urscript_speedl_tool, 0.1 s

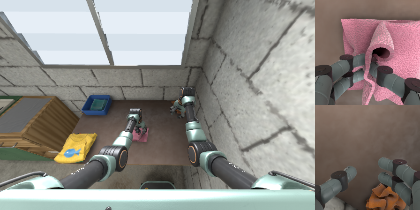R 136 651 446, -14 99 4, -69 -12 71, 30, tips 0 -24 145, 12 23 146, -12 23 146. L -129 809 383, 7 99 -11, -99 8 11, 0, tips 0 8 142, 12 -8 144, -12 -7 144. Base. Head 0 50. Camera 858, 0 77 64, 100 0 0

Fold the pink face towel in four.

speedl(in_tool([0.000, 0.000, 0.000, 0.00, 0.00, 0.00]), a=5) # right
rq_move(194) # right
set_thumb([0.000, 0.000, 0.000]) # right
set_index([0.000, 0.000, 0.000]) # right
set_middle([0.000, 0.000, 0.000]) # right
speedl(in_tool([-0.005, -0.012, 0.013, 0.08, -0.08, 0.01]), a=5) # left
rq_move(255) # left
set_thumb([0.000, 0.000, 0.000]) # left
set_index([0.000, 0.000, 0.000]) # left
set_middle([0.000, 0.000, 0.000]) # left
set_base([0.000, 0.000, 0.00])
set_head([0.00, 0.00])
